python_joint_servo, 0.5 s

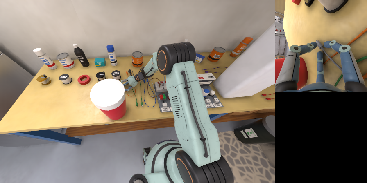R joints -9 49 93 -105 -52 -137, 539 287 17, 4 79 -61, -3 -61 -79, 25, tips 0 -22 146, 19 7 146, -19 7 146. Torso joints 318. Base. Head -5 55. Camera 39 203 639, 57 -5 -82, -9 -100 0
arm.servo_j([-0.163, 0.858, 1.625, -1.834, -0.914, -2.396])
arm.gripper.move(0.025)
arm.move_thumb(0.000, -0.022, 0.146)
arm.move_index(0.019, 0.007, 0.146)
arm.move_middle(-0.019, 0.007, 0.146)
torso.move(0.318)
base.move(0.000, 0.000, 0.000)
head.move(-0.086, 0.958)

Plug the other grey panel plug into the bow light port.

arm.servo_j([-0.164, 0.867, 1.621, -1.832, -0.911, -2.400])
arm.gripper.move(0.002)
arm.move_thumb(0.000, -0.017, 0.146)
arm.move_index(0.004, 0.002, 0.140)
arm.move_middle(-0.004, 0.002, 0.140)
